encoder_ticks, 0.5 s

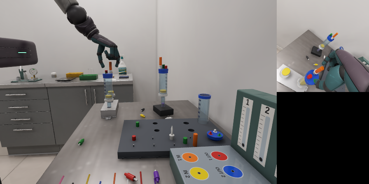R joints -93 35 -35 119 -63 11 114, 326 368 244, 2 2 -100, 96 26 2, 29, tips 15 16 124, 15 77 125, 6 43 75, -10 40 67, -21 39 60. Torso joints 882. Base. Camera 594 -337 290, -19 95 -23, 98 19 -3
989,2448,1654,3406,1326,2173,3343,29,15,16,124,15,77,125,6,43,75,-10,40,67,-21,39,60,882,0,0,2048

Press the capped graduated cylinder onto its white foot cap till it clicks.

1054,2478,1706,3360,1350,2185,3288,29,14,16,124,15,77,125,7,43,74,-10,40,66,-21,39,60,882,0,0,2048
